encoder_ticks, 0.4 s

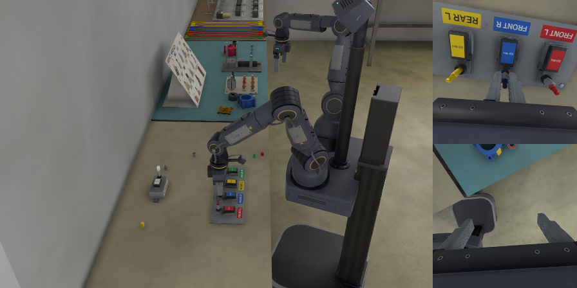R joints -12 3 -27 89 -18 83 -14, 377 -389 246, 0 0 -100, 0 -100 0, 110. L joints 48 14 24 114 -33 49 -160, 352 389 46, 0 0 -100, -40 92 0, 12. Torso joints 498. Base. Camera -231 1576 1177, 37 -74 -57, -90 -43 -3
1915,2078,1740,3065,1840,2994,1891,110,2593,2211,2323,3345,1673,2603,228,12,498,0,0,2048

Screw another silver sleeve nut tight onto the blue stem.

1915,2078,1740,3065,1839,2995,1891,110,2591,2214,2320,3344,1672,2602,240,22,497,0,0,2048
